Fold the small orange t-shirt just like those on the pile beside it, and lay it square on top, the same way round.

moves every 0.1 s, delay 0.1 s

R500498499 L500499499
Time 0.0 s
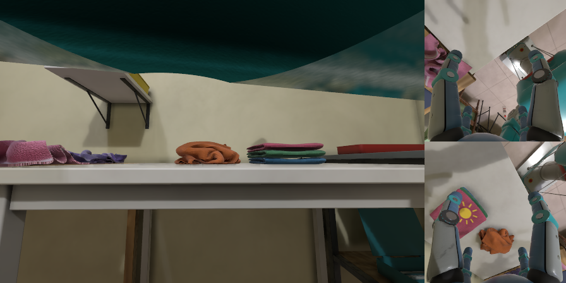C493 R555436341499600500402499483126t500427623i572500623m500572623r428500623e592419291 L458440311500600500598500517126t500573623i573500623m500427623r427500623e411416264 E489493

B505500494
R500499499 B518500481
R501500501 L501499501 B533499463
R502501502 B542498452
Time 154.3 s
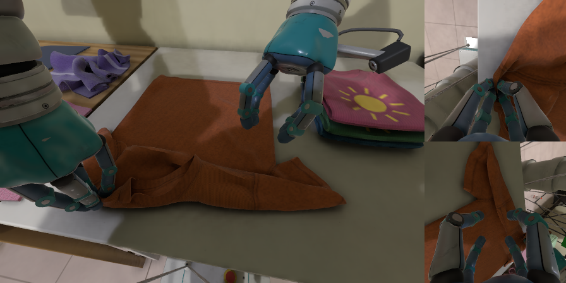C549 R523540294471584454409461486053t500467623i534500624m500533623r467500623e589454288 L464552271499598483435512575000t500508624i507500626m500495627r490500626e422450313 E509549

hold
L499499499
hold
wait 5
R496499500499498500500
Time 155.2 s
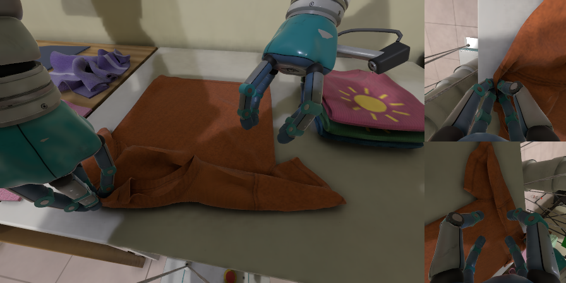C549 R523540294472584454409461486053t500467623i534500624m500533623r467500623e589454288 L464552271499598483435512575000t500508624i507500626m500495627r491500626e422450313 E509549

R493499500499496501500
R491500500498496501500
R490500500498495501500
R489502500498494501500
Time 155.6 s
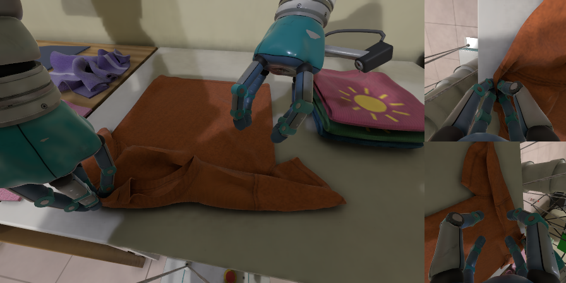C549 R520540294473583450410460482053t500467623i534500624m500533623r467500623e586456289 L464552271499598483435512575000t500508624i507500626m500495627r491500626e422450313 E509549

R488503500498494501500
R488503499497494501500
R487504498497493501500
R486506498498492501500
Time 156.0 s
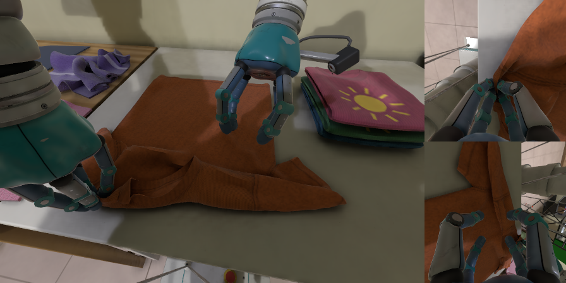C549 R515542294477580444413458475053t500467623i534500624m500533623r467500623e580460291 L464552271499598483435512575000t500508624i507500626m500495627r491500626e422450313 E509549

R486507497498492501500
R486507496497493501500
R486508495497493501500
R486510493
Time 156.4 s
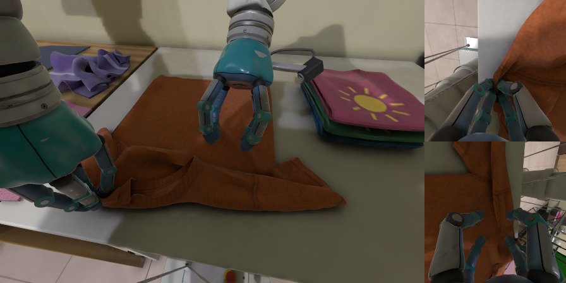C549 R509545293483577439417455467053t500467623i534500624m500533623r467500623e571467292 L464552271499598483435512575000t500508624i507500626m500495627r491500626e422450313 E509549

R486512490
R489509487500500500500
R492504485
R495500483
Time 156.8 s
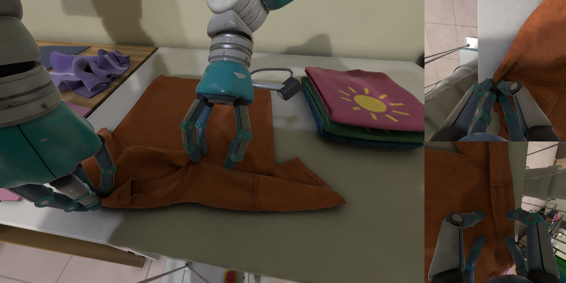C549 R503550289484576437418454465053t500467623i534500624m500533623r467500623e565471291 L464552271499598483435512575000t500508624i507500626m500495627r491500626e422450313 E509549

R496498483
R497498484
R498499485
R499499491
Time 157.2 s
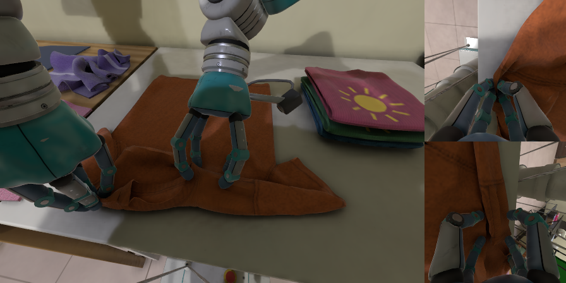C549 R502550282484576438418455465053t500467623i534500624m500533623r467500623e566470291 L464552271499598483435512575000t500508624i507500626m500495627r491500626e422450313 E509549

hold
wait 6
Rt500504500i494500500m500495500r506500500
hold
Rt500504500i494500500m500495500r506500500
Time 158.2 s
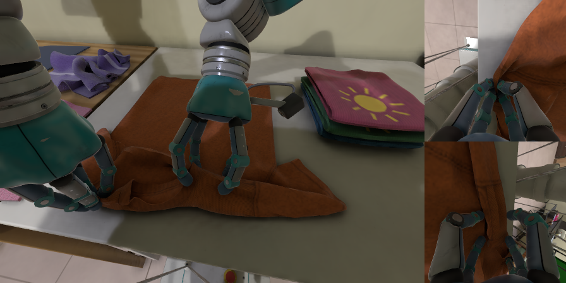C549 R501550280484576438418454465051t500468623i533500624m500532623r468500623e566470292 L464552271499598483435512575000t500508624i507500626m500495627r491500626e422450313 E509549

Rt500504500i494500500m500495500r506500500
Rt500504500i494500500m500495500r506500500
Rt500504500i494500500m500495500r506500500
Rt500504500i494500499m500495500r506500499
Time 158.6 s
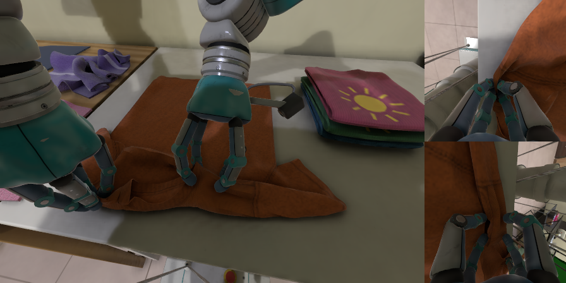C549 R501550280484576438418454465040t500473623i525500624m500526623r475500624e566470292 L464552271499598483435512575000t500508624i507500626m500495627r491500626e422450313 E509549

Rt500504500i494500499m500495500r506500499
Rt500504500i494500500m500495500r506500500
Rt500504500i495500500m500495500
Rt500504500i495500500m500495500r505500500
